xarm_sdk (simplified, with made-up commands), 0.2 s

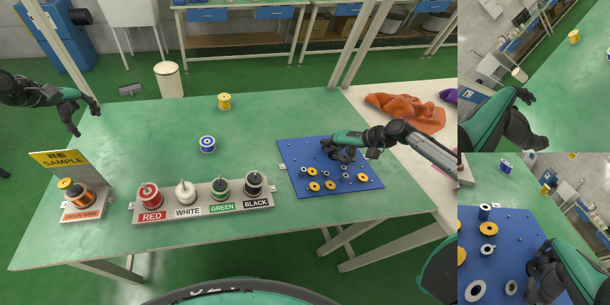R 481 -443 4, 0 0 -100, 83 56 0, 24, tips 16 20 106, 17 74 107, 6 44 74, -10 40 66, -22 39 60. L 585 343 169, 1 0 -100, -96 29 -1, 74, tips 15 -2 125, 23 -91 125, 7 -91 125, -10 -40 66, -22 -39 59. Base. Head -8 49. Camera 95 -10 569, 62 -9 -78, -13 -99 1
right.set_servo_cartesian([480.5, -443.2, 3.7, 179.8, -0.2, 124.3])
right.set_gripper_position(212)
right.move_thumb(16.4, 20.0, 106.0)
right.move_index(16.7, 74.1, 107.1)
right.move_middle(6.4, 43.7, 74.4)
right.move_ring(-10.1, 40.2, 65.9)
right.move_little(-21.6, 38.6, 59.7)
left.set_servo_cartesian([585.1, 343.5, 169.1, -179.4, 0.0, -107.0])
left.set_gripper_position(658)
left.move_thumb(15.4, -1.7, 124.5)
left.move_index(23.5, -90.8, 125.3)
left.move_middle(6.7, -91.1, 125.2)
left.move_ring(-9.7, -40.3, 65.8)
left.move_little(-21.5, -39.0, 59.4)
base.move(0.0, 0.0, 0.0)
head.move(-7.7, 48.6)

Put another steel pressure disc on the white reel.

right.set_servo_cartesian([480.1, -443.3, 3.1, 179.9, -0.3, 124.3])
right.set_gripper_position(173)
right.move_thumb(16.3, 23.0, 106.0)
right.move_index(16.5, 70.2, 107.2)
right.move_middle(6.4, 43.5, 74.8)
right.move_ring(-10.1, 40.2, 65.3)
right.move_little(-21.3, 38.6, 59.7)
left.set_servo_cartesian([585.0, 343.4, 169.4, -179.4, 0.0, -107.0])
left.set_gripper_position(654)
left.move_thumb(15.4, -2.4, 124.5)
left.move_index(23.4, -91.0, 125.3)
left.move_middle(6.7, -91.3, 125.2)
left.move_ring(-9.8, -40.2, 65.9)
left.move_little(-21.4, -39.1, 59.3)
base.move(-0.2, 0.0, 0.0)
head.move(-7.8, 48.5)
